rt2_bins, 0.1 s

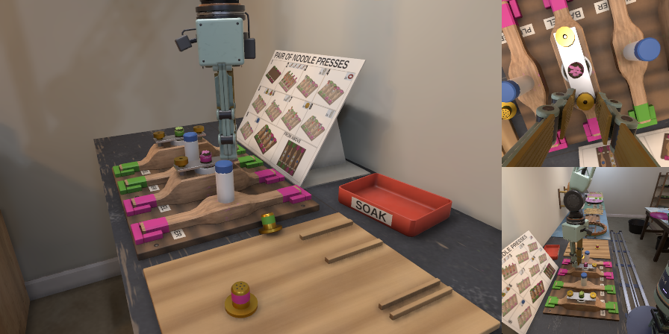R 649 -34 99, 0 0 -100, 41 91 0, 35. Camera 398 -697 329, 38 85 -37, 90 -42 -3

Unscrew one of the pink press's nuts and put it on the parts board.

0 128 128 128 128 128 100 204
